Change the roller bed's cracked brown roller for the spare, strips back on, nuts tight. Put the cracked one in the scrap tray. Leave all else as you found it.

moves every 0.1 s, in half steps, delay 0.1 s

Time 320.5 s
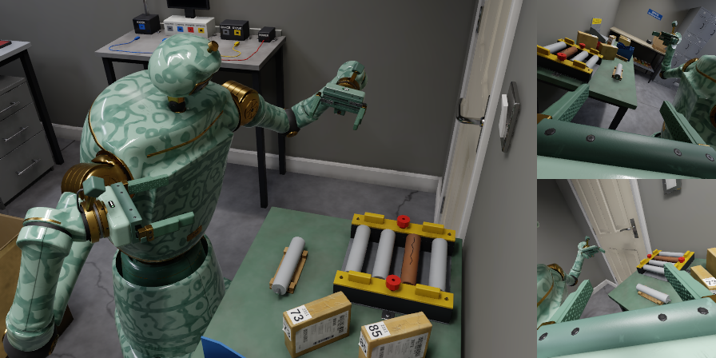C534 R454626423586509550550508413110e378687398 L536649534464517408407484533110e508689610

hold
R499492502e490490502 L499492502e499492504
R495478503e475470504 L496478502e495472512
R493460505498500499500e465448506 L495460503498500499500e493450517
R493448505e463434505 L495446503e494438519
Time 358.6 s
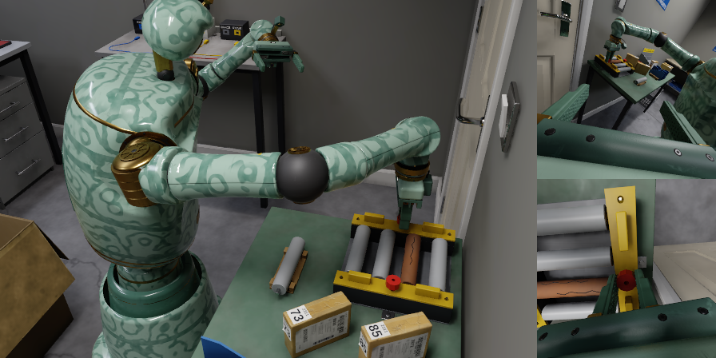C534 R567674459499600501517499599026e507613418 L505631585527517405406484470110e431664631

hold
hold
R500498500
R500496500
R500486500
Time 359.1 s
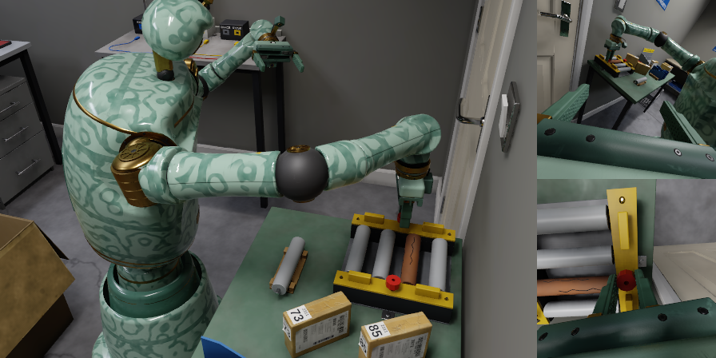C534 R567673459500600501517499598026e507612418 L505631585527517405406484470110e431664631

R497476500500502500500
R487468502500512500500
R476466506500524500500
R464478511500538500500
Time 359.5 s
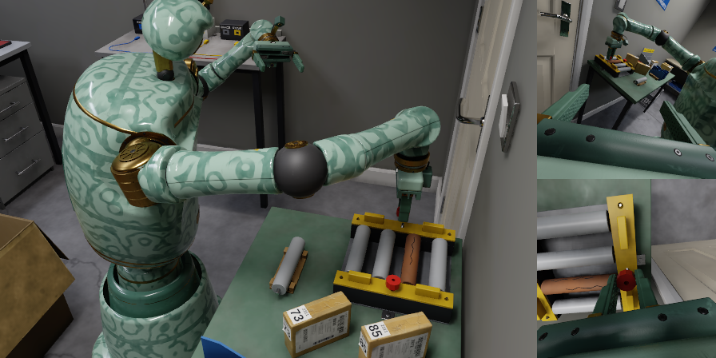C534 R565668459500600501526499597026e506609416 L505631585527517405406484470110e431664631

R451494516500552500500
R432504520500572500500
R418506524500588500500e486514461
R407506527502600501500
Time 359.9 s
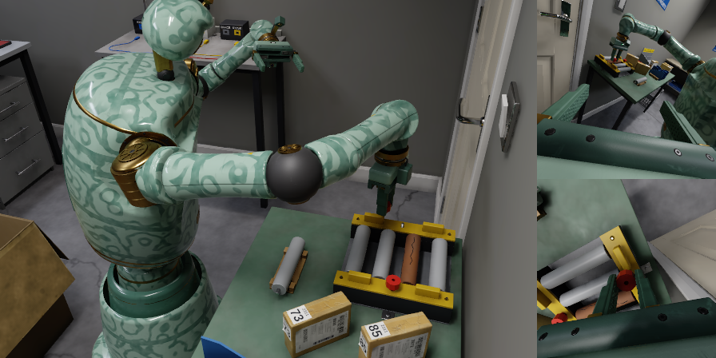C534 R552667463501600500568499573026e503609409 L505631585527517405406484470110e431664631

R403508529502604501500
R403508529502604501500
R403508529500606500500
R404508530500604503500
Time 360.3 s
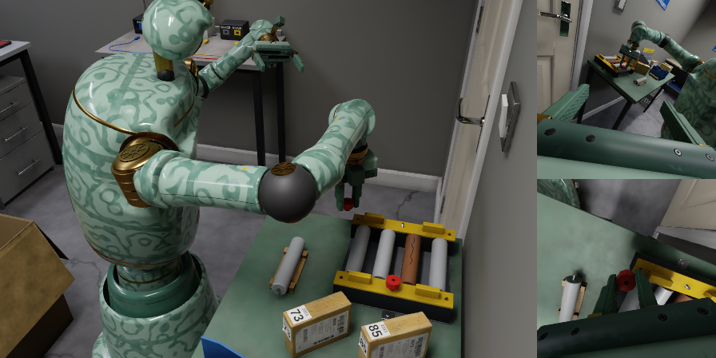C534 R532669469501600500600499507026e501613403 L505631585527517405406484470110e431664631

R404508530500604503500
R408508529502600501500
R417510525500590500500
R425518522502580501500
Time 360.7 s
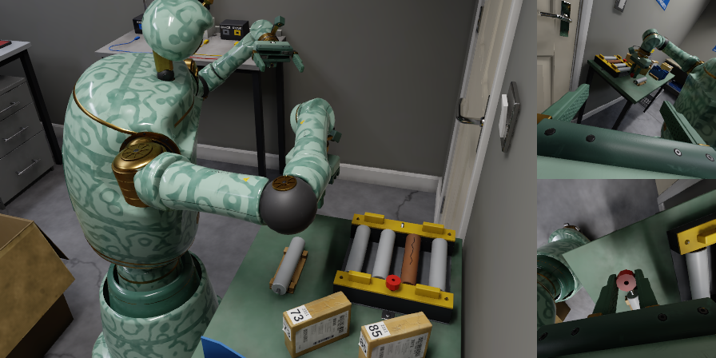C534 R513671474501600500580500440026e502619403 L505631585527517405406484470110e431664631

R437532520502568501500
R454554513500550500500
R469570508499532502500
R485562505500516500500
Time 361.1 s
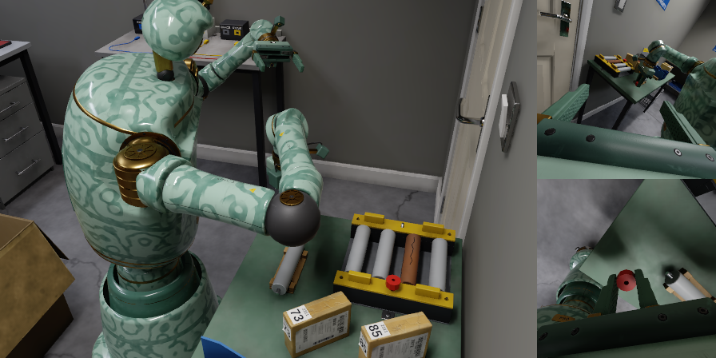C534 R503682477500600500552500415026e503629405 L505631585527517405406484470110e431664631

R493544502
R497524500
R498512499500500500514
R500504500
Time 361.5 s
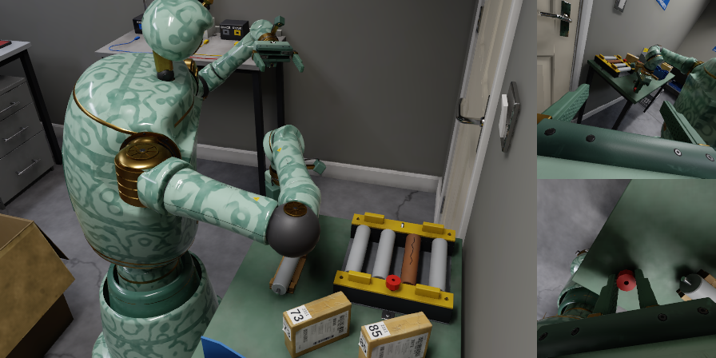C534 R502688477500600500550500413028e503633405 L505631585527517405406484470110e431664631

R500500500
hold
hold
hold
R500484500
